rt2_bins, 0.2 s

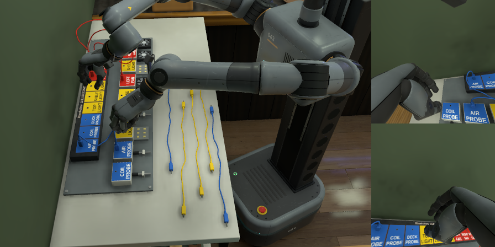R 735 -184 224, 19 0 -98, 61 -79 12, 19, tips 17 29 124, 25 65 125, 6 64 124, -13 40 66. L 705 35 228, 10 -14 -98, -99 -10 -8, 18, tips 17 -29 123, 25 -65 124, 6 -64 124, -13 -40 66. Base. Camera 896 770 1040, -31 -60 -74, -89 46 0

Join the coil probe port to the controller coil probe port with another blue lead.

0 99 113 132 107 145 132 204 128 128 128 128 128 128 128 128 128 128 128 128 117 135 132 154 123 121 205 128 128 128 128 128 128 128 128 128 128 128 128 128 128 128
